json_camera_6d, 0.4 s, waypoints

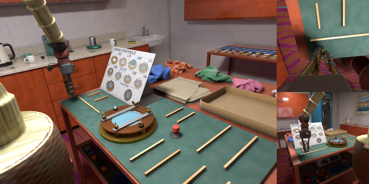R -394 2 1104, 8 91 41, 56 30 -77, 13. Base. Camera 487, -8 -91 -40
{"arm": {"position": [-0.394, 0.002, 1.104], "rotation": [0.825, -0.288, 0.486, 0.560, 0.302, -0.772], "gripper": 0.013}, "base": [0.000, 0.000, 0.000]}

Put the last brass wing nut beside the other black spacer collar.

{"arm": {"position": [-0.274, -0.010, 0.999], "rotation": [0.613, -0.356, 0.705, 0.787, 0.193, -0.587], "gripper": 0.000}, "base": [0.000, 0.000, 0.000]}
